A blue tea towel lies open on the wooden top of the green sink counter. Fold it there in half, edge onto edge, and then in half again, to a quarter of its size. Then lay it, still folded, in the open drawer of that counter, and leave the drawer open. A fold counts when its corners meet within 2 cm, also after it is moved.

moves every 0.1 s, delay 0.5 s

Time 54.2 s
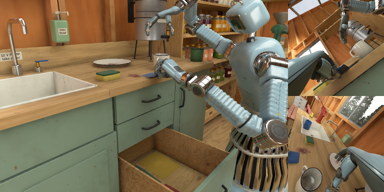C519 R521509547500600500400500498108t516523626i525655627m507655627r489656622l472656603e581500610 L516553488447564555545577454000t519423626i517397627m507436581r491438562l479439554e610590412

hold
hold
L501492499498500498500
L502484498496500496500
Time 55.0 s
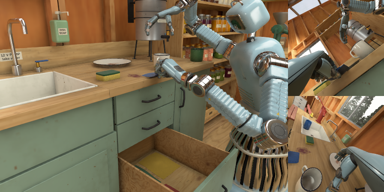C519 R521509547500600500400500498108t516523626i525655627m507655627r489656622l472656603e581500610 L516553488447565555545576454000t519423626i517397627m506436581r490436560l479438553e610590411

L500499500t498497500
hold
Li501503499
hold
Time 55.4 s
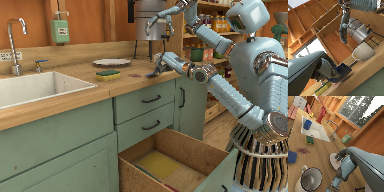C519 R521509547500600500400500498108t516523626i525655627m507655627r489656622l472656603e581500610 L517546487451571550550570449000t519423626i517399627m506437581r490436560l479438553e607581407

hold
L501500500500500499500
L503500498499500498500
L510499495496500496500
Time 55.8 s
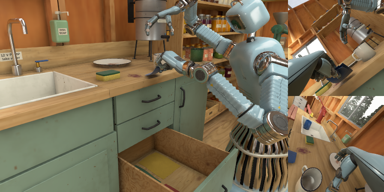C519 R521509547500600500400500498108t516523626i525655627m507655627r489656622l472656603e581500610 L517546487451571550550570449000t519424627i517399627m507436581r490436560l479438553e606581407

L519499491493500493500
L526500488490499491500
L530500486488499489500
L532501485488499487500
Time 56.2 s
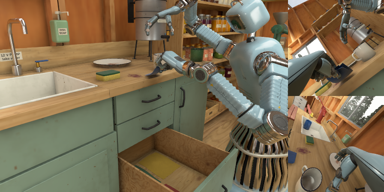C519 R521509547500600500400500498108t516523626i525655627m507655627r489656622l472656603e581500610 L517546487452572550550569448000t519423627i518399627m507435581r490436560l479438553e606581406

L531505483487499487500
L528515482487499487500
L525525482487500486500
L523533481488500486500
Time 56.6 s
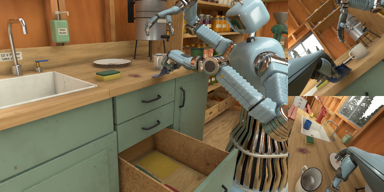C519 R521509547500600500400500497108t516523626i525655627m507655627r489656622l472656603e581500610 L526546482460582541558557442000t519424627i518400627m507435581r490436560l479438553e611573400

L521536481488499487500
L520538481488499487500
L519540483487499487500
L516543487488500488500
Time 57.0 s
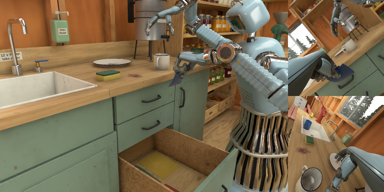C519 R521509547500600500400500497108t516523626i525655627m507655627r489656622l472656603e581500610 L540551473476594523568534434000t519424627i518400627m507435581r490436560l479438553e620561393

L513545492489500489500
L512546495490500489500
L511547497490500489500
L511547497490500490500
